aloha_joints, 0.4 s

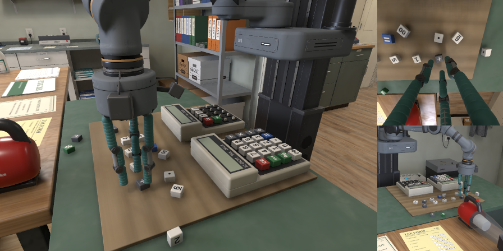R joints 7 -46 74 49 -18 66 -21, 607 295 48, 0 1 -100, -67 75 0, 37. Torso joints 880. Camera 663 676 328, -37 -83 -43, -91 41 0
[0.128, -0.803, 1.296, 0.851, -0.310, 1.158, -0.373, 0.29, 0.880]

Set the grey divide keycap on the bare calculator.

[0.123, -0.797, 1.325, 0.841, -0.302, 1.133, -0.357, 0.29, 0.880]
